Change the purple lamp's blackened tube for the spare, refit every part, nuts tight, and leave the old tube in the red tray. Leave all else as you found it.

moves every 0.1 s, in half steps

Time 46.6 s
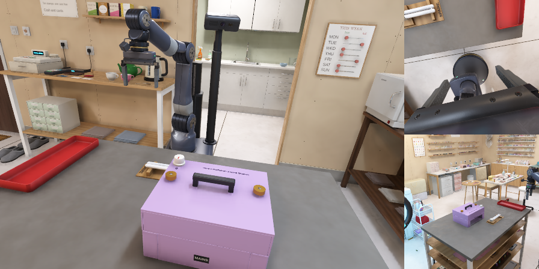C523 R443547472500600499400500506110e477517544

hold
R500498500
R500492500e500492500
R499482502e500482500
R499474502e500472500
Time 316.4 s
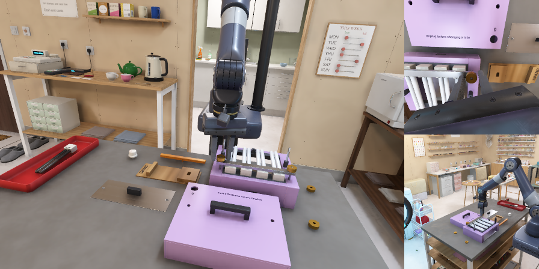C523 R519578391500600500401500485032e524463453

R499498502500380500500
R499498502500380500500
R499498502500380500500
R499500502498382499500
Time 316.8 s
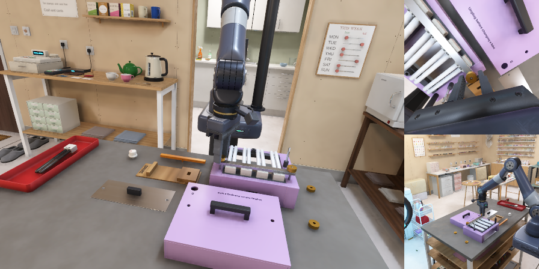C523 R519578391500600500459500409032e524463453

R499500502498382499500
R499498502500380500500
R501498503500380500500
R501498503500380500500
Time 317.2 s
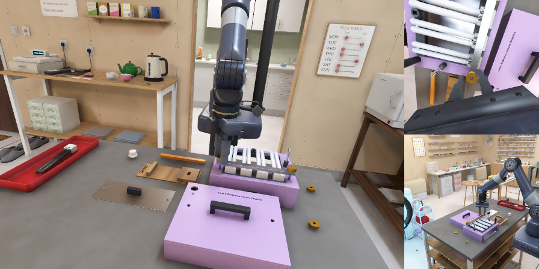C523 R519578391500600500545500410032e524463453

R499498502500388500500
R499500502500428500500
R499500502500474500487
hold
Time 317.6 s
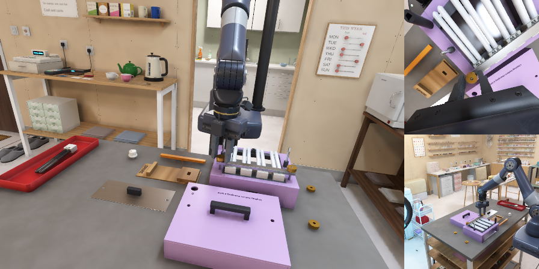C523 R519579391500600500584500446027e524463453

hold
hold
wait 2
R499498502500550500500
R499498502500600500500
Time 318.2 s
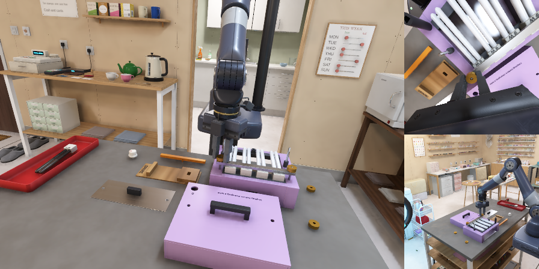C523 R519579391500600500576500435025e524463453

R499498502500618500500
R499498502500618500500
R499498502500620500500
R499498502500620500500
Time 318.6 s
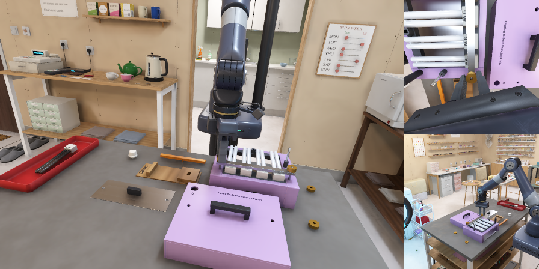C523 R519579391500600500498500400025e524463453

R499498502500620500500
R499498502500618500500
R499498502499620502500
R499498502501618503500
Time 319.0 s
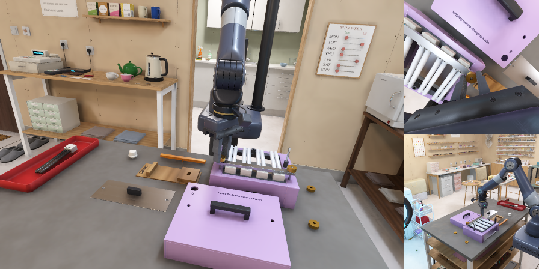C523 R519579391500600500429500430025e524463453

R499498502500620500500
R499498502500620500500
R499498502500620500500
R499498502500620500500
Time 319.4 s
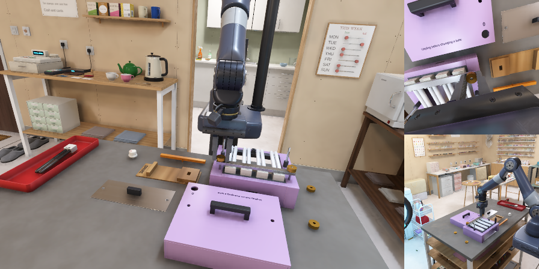C523 R519579391500600500403500522025e524463453

R499498502499618502500
R499498502499620502500
R499498502500620500500
R499498502500620500500
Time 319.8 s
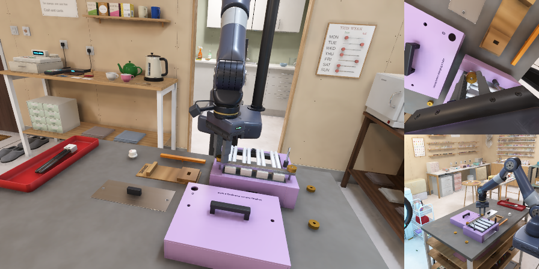C523 R519579391500600500446500584025e524463453

R499498502500618500500
R499498502500618500500
R499498502500618500500
R499498502502618501500
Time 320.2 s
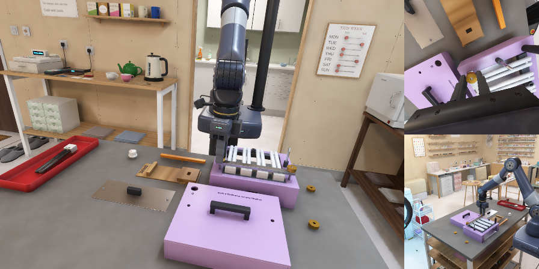C523 R519579391501600500541500591025e524463453

R499498502502618501500
R499498502499610502500
R499498502499572502500
R499498502500528500510
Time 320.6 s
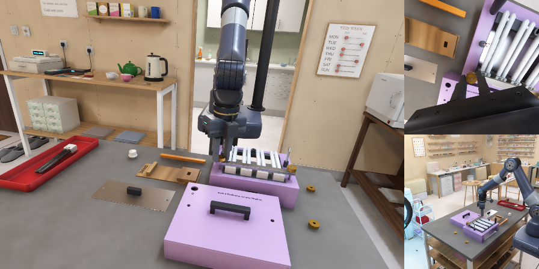C523 R519579391500600500592500540025e524463453

R499498502500504500507
hold
hold
R499500502500492500500
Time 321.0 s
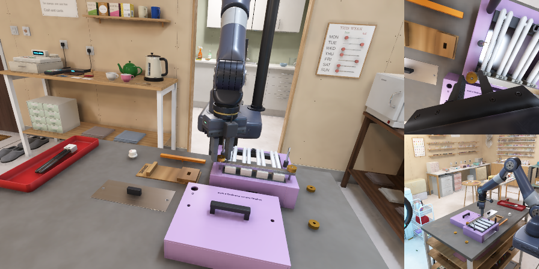C523 R519579391500600500592500538032e524463453

R499500502500452500500
R499498502500406500500
R499498502500384500500
R499498502500380500500
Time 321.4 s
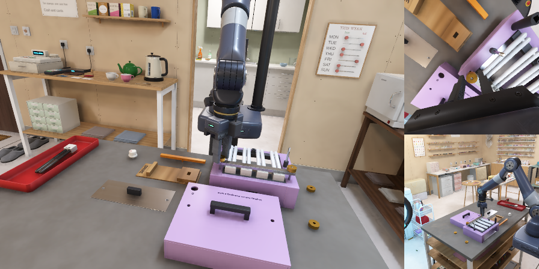C523 R519579391500600500557500582032e524463453

R499498502501380498500
R499498502501382498500
R499500502499382497500
R499500502498382499500
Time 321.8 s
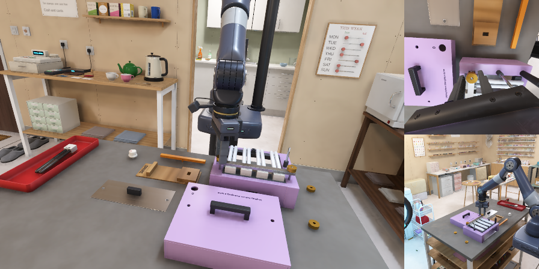C523 R519579391500600500472500596032e524463453

R499498502500382500500
R501498503500382500500
R499500502500380500500
R499498502500380500500
